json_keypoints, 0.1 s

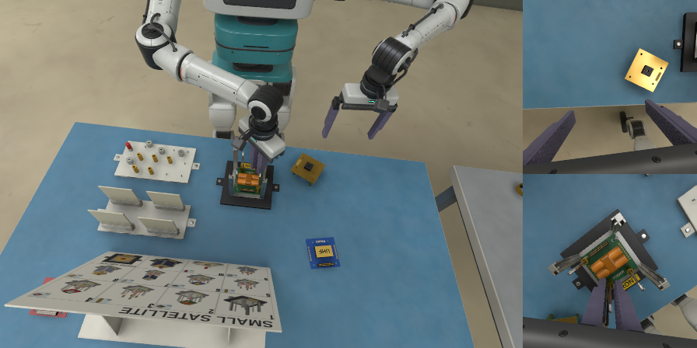R 525 6 912, 0 0 -100, -78 -63 0, 16. L 449 269 989, 0 0 -100, 0 -100 0, 128. Base. Camera 959 -50 1603, -51 8 -86, 2 100 8
{"right": {"points": [525.2, 6.1, 1032.2, 538.8, 17.4, 912.2, 511.1, -5.0, 912.2]}, "left": {"points": [448.9, 269.3, 1108.7, 448.9, 195.3, 988.7, 448.9, 343.3, 988.7]}, "base": [0.0, 0.0, 0.000]}

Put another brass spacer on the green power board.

{"right": {"points": [525.2, 6.1, 1060.2, 538.8, 17.4, 940.2, 511.1, -5.0, 940.2]}, "left": {"points": [448.7, 269.1, 1108.8, 448.7, 195.1, 988.8, 448.7, 343.1, 988.8]}, "base": [0.0, -0.2, 0.000]}
